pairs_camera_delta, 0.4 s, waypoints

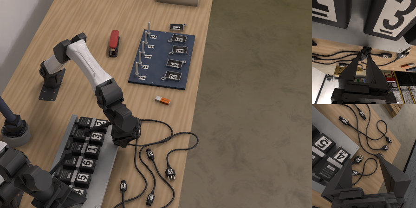R -243 282 1559, 65 55 53, 55 15 -82, 75. L -118 142 1816, 38 62 68, 9 -76 64, 22. Camera 1444, 2 -70 -72

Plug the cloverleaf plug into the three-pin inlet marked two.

L: position x=+0 y=-36 z=+18 rotation rx=-2.2 ry=+3.0 rz=-0.8 grip=-10
